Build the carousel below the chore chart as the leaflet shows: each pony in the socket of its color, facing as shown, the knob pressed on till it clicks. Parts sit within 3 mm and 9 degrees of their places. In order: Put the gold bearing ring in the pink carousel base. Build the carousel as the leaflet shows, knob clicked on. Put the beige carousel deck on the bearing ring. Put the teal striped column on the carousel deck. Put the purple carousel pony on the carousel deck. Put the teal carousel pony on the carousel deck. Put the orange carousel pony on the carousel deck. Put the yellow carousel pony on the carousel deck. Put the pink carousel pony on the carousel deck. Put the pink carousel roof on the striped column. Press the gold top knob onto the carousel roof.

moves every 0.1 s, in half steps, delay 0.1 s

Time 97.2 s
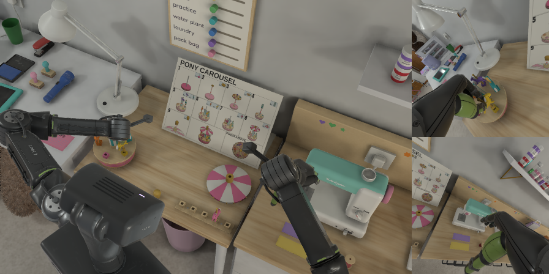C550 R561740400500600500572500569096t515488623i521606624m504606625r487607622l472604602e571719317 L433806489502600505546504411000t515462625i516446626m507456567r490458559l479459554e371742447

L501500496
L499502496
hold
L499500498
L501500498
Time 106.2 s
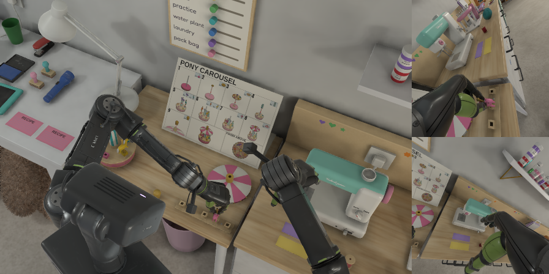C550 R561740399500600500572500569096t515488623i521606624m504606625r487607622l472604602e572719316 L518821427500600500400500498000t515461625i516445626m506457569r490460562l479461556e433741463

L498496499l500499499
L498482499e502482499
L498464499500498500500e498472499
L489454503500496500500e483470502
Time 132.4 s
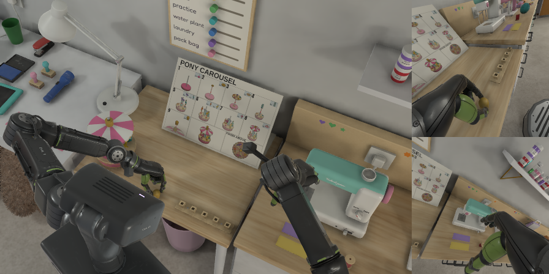C550 R561740400500600500572500569096t515488623i521606624m504606625r487607622l472604602e571719317 L465832453513593466407500464011t515473624i515437626m507456568r490460560l479460554e374747449

L490436514m500500497r500499497l500499498
L482418528
L473404538m500500497
L467396545
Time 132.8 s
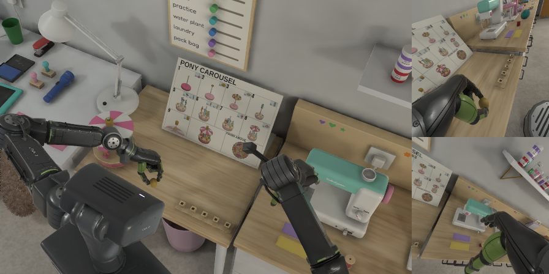C550 R560740400500600500572500569096t515488623i521606624m504606625r487607622l472604602e571719316 L461815459513593467407500463011t515473624i515437626m507456565r490459557l479459552e366743443

Re500498500 L462396556m500499498r500499499l500499499e472496474
L457404565
L450418576
L444432582t500490498r500499499
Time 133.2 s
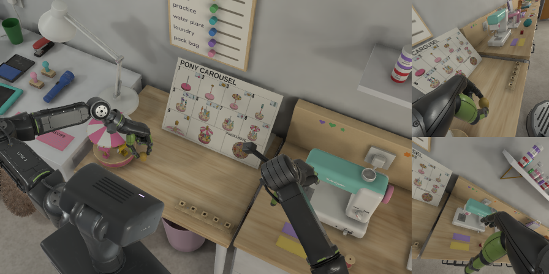C550 R560740400500600500572500569096t515488623i521606624m504606625r487607622l472604602e571719316 L453796471513593467407500463012t515473624i515437626m507455563r490458556l478458551e362742439

L440444589
L440452591
L443452588
L448454577
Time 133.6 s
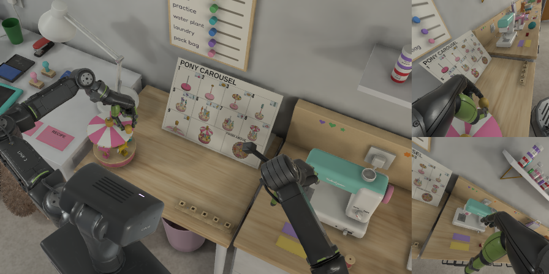C550 R560740400500600500572500569096t515488623i521606624m504606625r487607622l472604602e571719316 L439785491514593466407500463012t515473624i515437626m507455563r490457556l478458551e364742441

L462462554
L477470531
L491482512
hold
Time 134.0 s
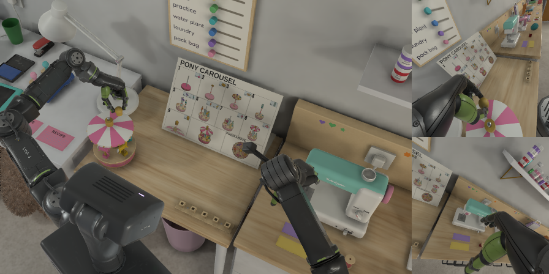C550 R561740400500600500572500569096t515488623i521606624m504606625r487607622l472604602e572719316 L432777502513593466407500463012t514473624i515437626m507455563r490457556l478458551e369741446

hold
L501498498
hold
L499498498
L489498493
L478500490
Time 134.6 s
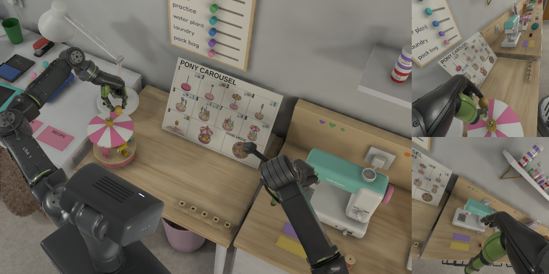C550 R561740400500600500572500569096t515488623i521606624m504606625r487607622l472604602e572719316 L432777502513593466407500464012t514473624i515437626m507455563r490457556l478458551e369741446

L464500488
L458502486501500498500
L468508489
L481512493
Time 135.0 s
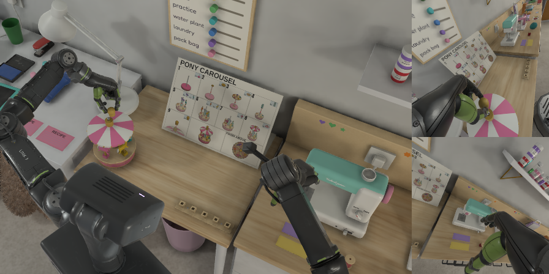C550 R560740400500600500572500569096t515488623i521606624m504606625r487607622l472604602e571719316 L425778501514593467407501463012t514473624i515437626m507455563r490457556l478458551e365741443

L493508496
hold
hold
hold
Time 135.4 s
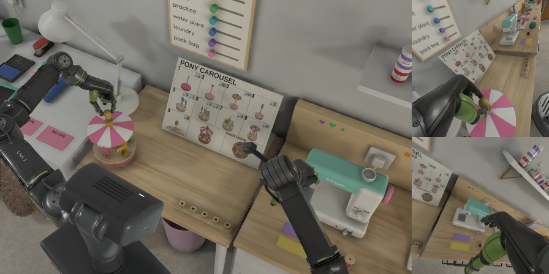C550 R561740400500600500572500569096t515488623i521606624m504606625r487607622l472604602e571719316 L423780500514593466407501464012t514473624i515437626m507455563r490457556l478458551e364741441

hold
L501498496
L502500494
L499504496
L499506498
L501506498
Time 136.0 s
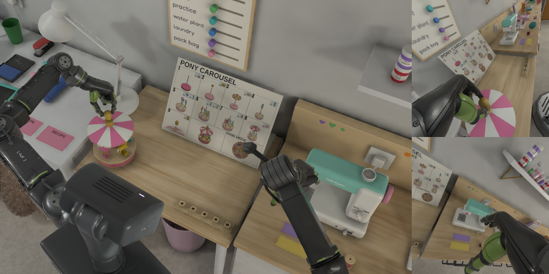C550 R561740400500600500572500569096t515488623i521606624m504606625r487607622l472604602e572719316 L423781500514593466407501463012t514473624i515437626m507455563r490457556l478458551e364741441

L501506496
L501506496
L499504498
Lt502491498
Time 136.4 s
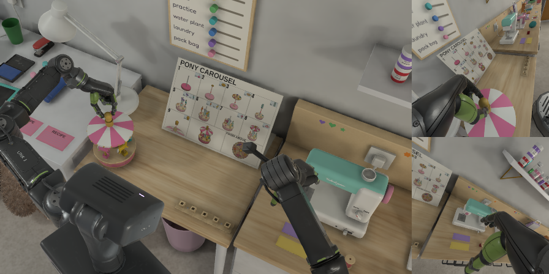C550 R561740400500600500572500569096t515488623i521606624m504606625r487607622l472604602e571719316 L423783500514593466407501464012t514473624i515437626m507455563r490457556l478458551e364741441

hold
hold
L501500496t502485496i503515495m500500501r499500501l500500501
L501504496t502478493i504521492
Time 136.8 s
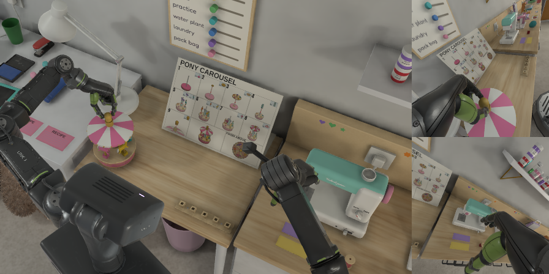C550 R561740400500600500572500569096t515488623i521606624m504606625r487607622l472604602e572719316 L423783500514593466407501464012t515473625i515437626m507455563r490457556l478458551e364742441

L499506496i504522492
L499508496t502477493i503522492r500499499
L499510496m500500499l501500499
L499512496
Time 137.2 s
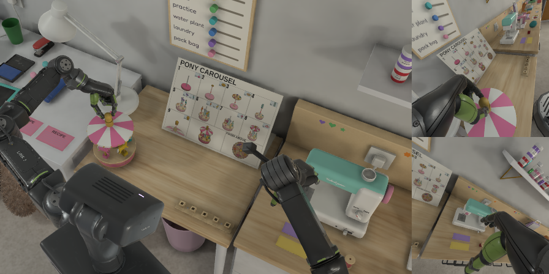C550 R561740399500600500572500569096t515488623i521606624m504606625r487607622l472604602e571719316 L423784500514593467407501463011t516472624i516438626m507455564r490457556l478458552e364741441

L499516498
L499518498
hold
L499516496
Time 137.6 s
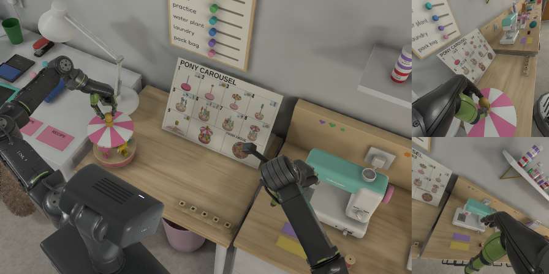C550 R560740399500600500572500569096t515488623i521606624m504606625r487607622l472604602e571719316 L423784500515593467407502463011t516472624i515438626m507455563r490457556l478458551e364742441

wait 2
L499512496
L499506496
L499502496
L499498496
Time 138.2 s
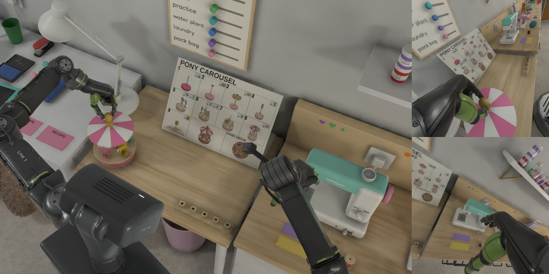C550 R560740400500600500572500569096t515488623i521606624m504606625r487607622l472604602e571719316 L423784500514593467407501463011t516472624i515437626m507455563r490457556l478458551e364742441

L499494496
L501490496t501478493i504523491
hold
hold
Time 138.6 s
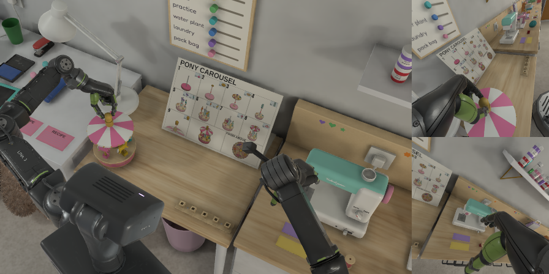C550 R561740400500600500572500569096t515488623i521606624m504606625r487607622l472604602e571719316 L423784500514593466407500464011t515472624i515437626m507455563r490457556l478458551e364742441

hold
L501496496
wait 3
Lt502487497i503514496
Lt500498500i500502500
Lt500502500i500498500
Lt500503500i499496500
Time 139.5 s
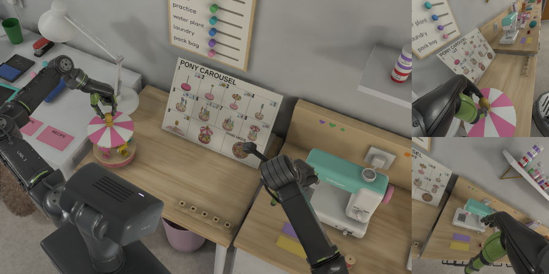C550 R561740400500600500572500569096t515488623i521606624m504606625r487607622l472604602e572719316 L423783500514593467407501463012t515473625i516437626m507455563r490457556l478458551e364741441

Lt500507499i500491499m500500502r500501501l500501501
L499498498t500512499i500487499r500501502
Lt500508500i500490500m500502507r500502506l500501504
Lt500504500i500495500m499502508r500501504l500501504
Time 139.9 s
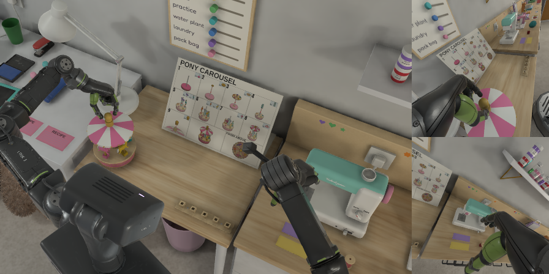C550 R561740400500600500572500569096t515488623i521606624m504606625r487607622l472604602e571719316 L423783500514593467407501464023t515479624i515428625m507455564r490458557l478459551e364741441

Lm499501507r500503504l501501506
Lt500499500m499499505r500501505
L501490498m500499503l501501504
L501474498l500500502
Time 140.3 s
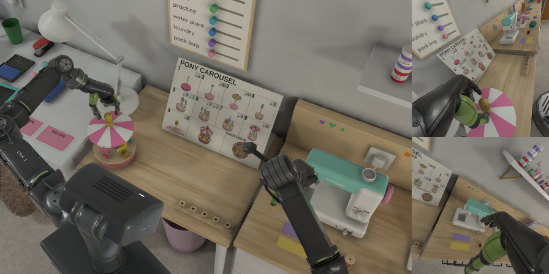C550 R561740400500600500572500569096t515488623i521606624m504606625r487607622l472604602e571719316 L423783500514593466407501464028t515484624i515423625m506457572r490460563l479460557e364741441

L501460490
L505454468r500500501
L509452446
L510454424
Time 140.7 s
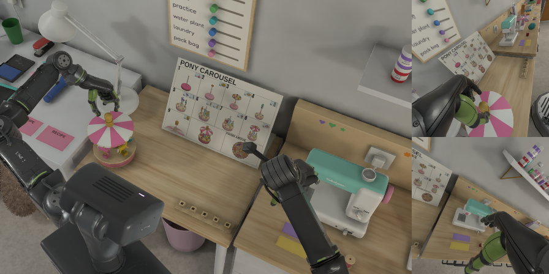C550 R561740400500600500572500569096t515488623i521606624m504606625r487607622l472604602e572719316 L423775495514593467407501463028t515483624i515423625m506456574r490460566l478461559e361741438

L513456414
L515460415
L512466427
L508474448
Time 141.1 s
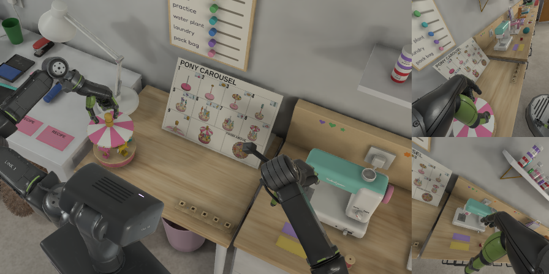C550 R560740399500600500572500569096t515488623i521606624m504606625r487607622l472604602e572719316 L426767480514593467407501463028t515483624i515423625m506456574r490460566l478461559e355742431

L507484469
L504492485
hold
hold
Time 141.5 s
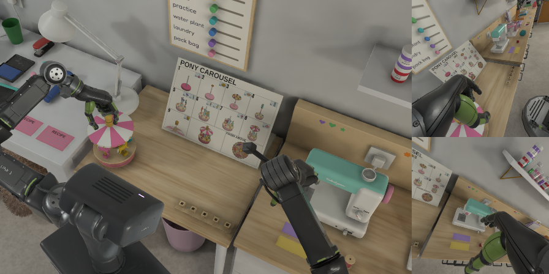C550 R560740399500600500572500569096t515488623i521606624m504606625r487607622l472604602e571719316 L427764472514593467407501463028t515483624i515423625m506456574r490460566l478461559e352742427

hold
hold
hold
hold
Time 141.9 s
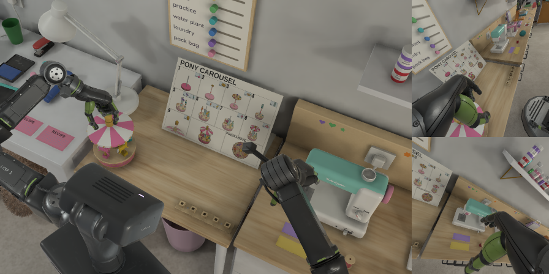C550 R560740400500600500572500569096t515488623i521606624m504606625r487607622l472604602e571719316 L427764472514593467407501463028t515483624i515423625m506456574r490460566l478461559e352742427

hold
hold
hold
hold
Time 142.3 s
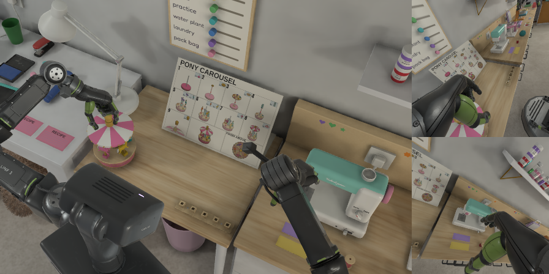C550 R560740400500600500572500569096t515488623i521606624m504606625r487607622l472604602e571719316 L427764472514593467407501463028t515483624i515423625m506456574r490460566l478461559e352742427

done
